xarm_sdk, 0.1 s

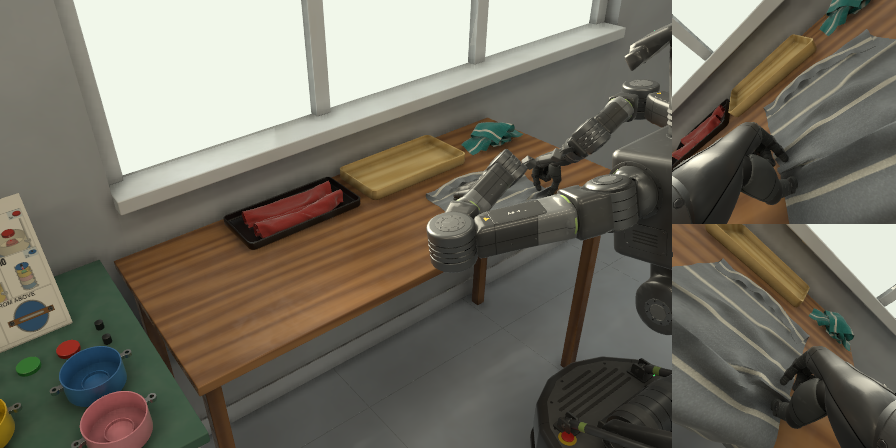R 417 -25 15, 0 0 -100, 100 0 0, 12, tips 15 28 124, 15 67 125, 6 44 74, -10 40 66, -21 39 59. L 436 225 15, 0 0 -100, -100 0 0, 14, tips 15 -26 125, 15 -65 126, 7 -44 75, -10 -41 66, -21 -39 59. Base. Camera -542 1259 937, 71 -44 -55, -56 -82 -6
right.set_servo_cartesian([417.3, -24.7, 15.1, -179.9, 0.2, 89.9])
right.set_gripper_position(107)
right.move_thumb(15.0, 28.0, 124.3)
right.move_index(14.8, 66.5, 125.4)
right.move_middle(6.0, 43.6, 74.5)
right.move_ring(-9.7, 40.0, 65.9)
right.move_little(-21.2, 39.3, 59.4)
left.set_servo_cartesian([435.9, 225.1, 15.4, -179.7, 0.2, -90.1])
left.set_gripper_position(121)
left.move_thumb(14.6, -25.7, 124.9)
left.move_index(15.0, -64.7, 125.7)
left.move_middle(6.7, -44.0, 74.6)
left.move_ring(-9.8, -40.7, 65.9)
left.move_little(-21.4, -39.2, 59.5)
base.move(0.0, 0.0, 0.0)

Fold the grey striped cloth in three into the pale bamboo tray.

right.set_servo_cartesian([416.3, -25.3, 11.6, -179.8, 0.4, 89.9])
right.set_gripper_position(0)
right.move_thumb(15.5, 38.5, 121.8)
right.move_index(16.3, 55.9, 122.9)
right.move_middle(6.0, 43.6, 72.0)
right.move_ring(-9.7, 40.0, 63.4)
right.move_little(-21.2, 39.3, 57.4)
left.set_servo_cartesian([435.4, 225.6, 11.8, -180.2, 0.2, -90.1])
left.set_gripper_position(80)
left.move_thumb(15.6, -30.7, 124.3)
left.move_index(15.5, -61.2, 125.2)
left.move_middle(6.6, -44.0, 74.7)
left.move_ring(-9.9, -40.7, 65.4)
left.move_little(-20.9, -38.5, 58.8)
base.move(0.0, 0.1, 0.0)
